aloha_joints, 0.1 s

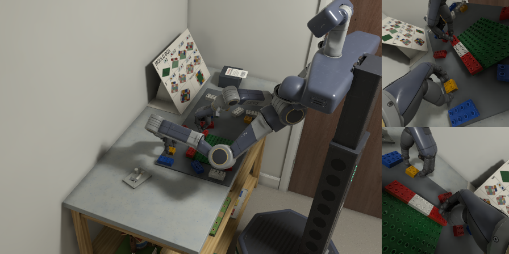R joints -22 37 -35 78 -5 -81 44, 489 128 58, 0 0 -100, 98 22 0, 0, tips 16 47 122, 25 48 124, 7 48 124, -10 41 57, -22 41 52. L joints 46 54 -51 53 76 -89 -83, 546 300 38, 0 0 -100, -23 97 0, 38, tips 15 -20 125, 24 -74 126, 6 -74 125, -10 -40 66, -21 -39 59. Torso joints 603. Base. Camera -300 1441 1269, 43 -66 -62, -83 -56 3
[0.796, 0.942, -0.896, 0.931, 1.322, -1.546, -1.450, 0.40, 0.015, -0.020, 0.125, 0.024, -0.074, 0.126, 0.006, -0.074, 0.125, -0.010, -0.040, 0.066, -0.021, -0.039, 0.059, -0.391, 0.648, -0.617, 1.359, -0.083, -1.419, 0.771, 0.00, 0.016, 0.047, 0.122, 0.025, 0.048, 0.124, 0.007, 0.048, 0.124, -0.010, 0.041, 0.057, -0.022, 0.041, 0.052, 0.603, 0.000, 0.000, 0.000]

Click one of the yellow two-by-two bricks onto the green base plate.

[0.797, 0.927, -0.898, 0.925, 1.314, -1.532, -1.464, 0.27, 0.015, -0.026, 0.125, 0.024, -0.068, 0.126, 0.006, -0.064, 0.125, -0.010, -0.040, 0.066, -0.021, -0.039, 0.059, -0.312, 0.611, -0.617, 1.464, -0.016, -1.425, 0.611, 0.25, 0.015, 0.023, 0.125, 0.025, 0.070, 0.126, 0.007, 0.070, 0.126, -0.010, 0.040, 0.063, -0.021, 0.039, 0.059, 0.603, 0.000, 0.000, 0.000]
